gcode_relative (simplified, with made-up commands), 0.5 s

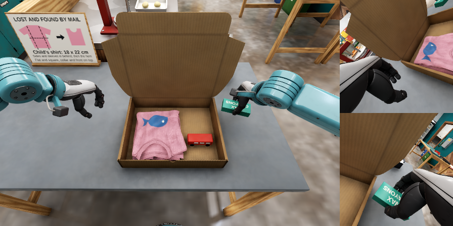R 531 -235 104, 6 16 -99, 95 -30 0, 40, tips 15 17 124, 21 72 125, 4 73 125. L 482 244 143, 0 0 -100, -91 42 0, 32, tips 15 -24 125, 21 -70 126, 4 -70 125. Base. Head 0 52. Camera 142 0 559, 62 0 -79, 0 -100 0

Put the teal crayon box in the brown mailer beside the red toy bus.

T1 G91 G1 X-3.9 Y42.1 Z1.2 A0.1 B0.5 C7.3 S25.5
T2 G91 G1 X0.0 Y0.0 Z0.0 A0.0 B0.0 C0.0 S32.1
